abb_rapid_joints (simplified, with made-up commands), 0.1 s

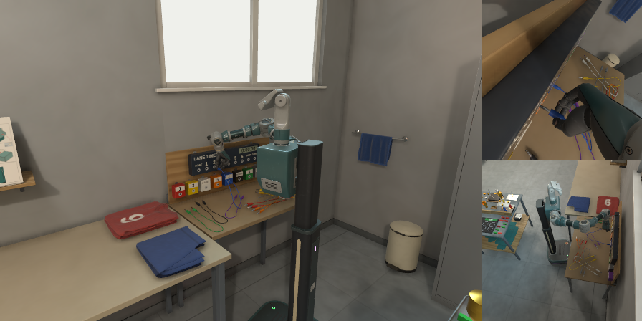R joints 108 33 -116 83 -94 90 -27, 630 -201 1012, 26 20 -94, -19 -95 -26, 10, tips 16 32 125, 23 57 126, 7 57 125, -10 43 56, -22 42 51. Torso joints 706. Base. Camera -601 1145 1556, 59 -76 -26, -79 -61 0
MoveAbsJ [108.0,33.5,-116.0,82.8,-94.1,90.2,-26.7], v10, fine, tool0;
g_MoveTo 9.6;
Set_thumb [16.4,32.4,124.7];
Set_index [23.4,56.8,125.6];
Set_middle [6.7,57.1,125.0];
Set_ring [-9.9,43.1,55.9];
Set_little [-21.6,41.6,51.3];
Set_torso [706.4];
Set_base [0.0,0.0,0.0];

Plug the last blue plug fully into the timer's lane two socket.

MoveAbsJ [107.9,33.5,-116.0,82.2,-94.6,89.7,-27.0], v30, fine, tool0;
g_MoveTo 0.0;
Set_thumb [18.8,46.5,120.7];
Set_index [21.8,49.2,123.3];
Set_middle [6.3,52.1,122.9];
Set_ring [-10.0,43.4,55.7];
Set_little [-21.2,41.6,51.3];
Set_base [0.1,0.0,0.0];
